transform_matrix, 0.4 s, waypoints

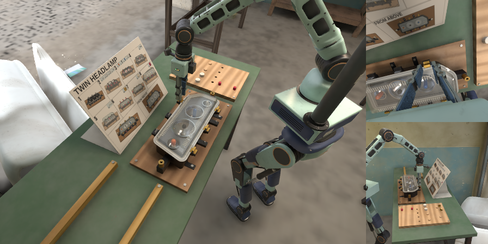R 341 459 107, 0 -1 -100, 57 -82 0, 29. Base. Camera -310 866 765, 56 -37 -74, -49 -87 6
matrix: 0.824 0.567 -0.004 0.341 0.567 -0.824 -0.006 0.459 -0.007 0.002 -1.000 0.107; gripper: 0.029
base: 0.000 0.000 0.000

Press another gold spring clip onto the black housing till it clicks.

matrix: 0.690 0.724 -0.002 0.382 0.724 -0.689 -0.013 0.437 -0.010 0.007 -1.000 0.128
